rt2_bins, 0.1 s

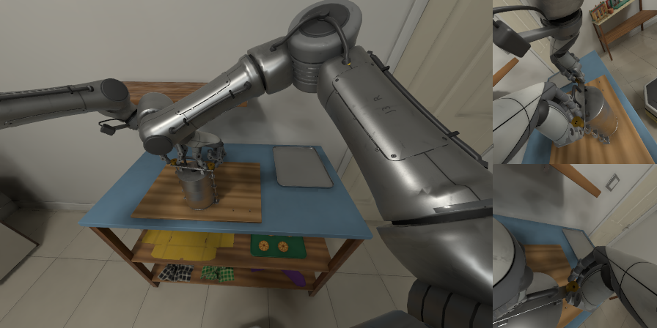R 594 -6 208, 1 0 -100, 39 -92 0, 17, tips 16 33 134, 26 66 136, 6 67 135, -11 47 60. L 649 118 209, 0 0 -100, 1 100 0, 17, tips 16 -34 134, 26 -67 136, 6 -68 135, -11 -47 60. Base. Head -14 38. Camera 141 -19 553, 76 -19 -62, -24 -97 0

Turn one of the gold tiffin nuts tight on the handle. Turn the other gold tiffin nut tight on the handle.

0 128 128 128 128 128 128 248 128 124 129 129 131 129 128 131 129 128 128 128 128 128 128 128 128 127 249 128 132 130 128 126 129 128 125 129 128 128 128 128 128 128 128 128
